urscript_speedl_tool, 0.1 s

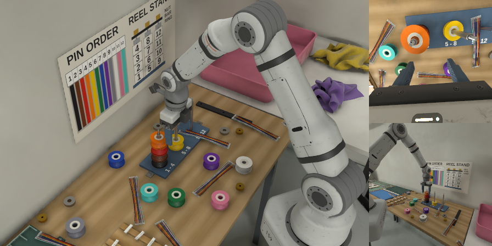R -15 965 1032, 0 100 0, 55 0 84, 70. Base. Camera 1896, 1 66 75, 100 -1 0

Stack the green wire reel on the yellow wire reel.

speedl(in_tool([-0.116, -0.172, 0.096, 0.00, 0.00, 0.00]), a=5)
rq_move(93)
set_base([0.000, 0.000, 0.00])
